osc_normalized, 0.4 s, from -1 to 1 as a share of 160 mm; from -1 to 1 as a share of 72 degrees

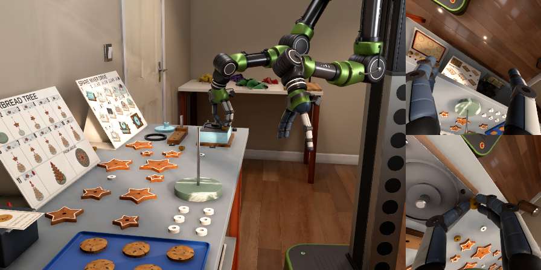R 551 55 941, -22 22 -95, -67 67 31, 11, tips 0 -14 145, 12 13 147, -12 15 147. L 336 446 983, 0 0 -100, -39 92 0, 126, tips 0 75 145, 12 -74 147, -12 -74 147. Base. Camera 574 1664 1302, 4 -97 -25, -100 -4 1

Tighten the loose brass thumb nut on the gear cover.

[-0.034, -0.002, 0.006, -0.001, 0.001, -0.694, 1.00, 0.000, 0.000, 0.000, 0.000, 0.000, 0.000, 0.000, 0.000, 0.000, 0.000, 0.000, 0.000, 0.000, 0.000, 0.000, -1.00, 0.000, 0.000, 0.000, 0.000, 0.000, 0.000, 0.000, 0.000, 0.000, 0.000, 0.000, 0.000]
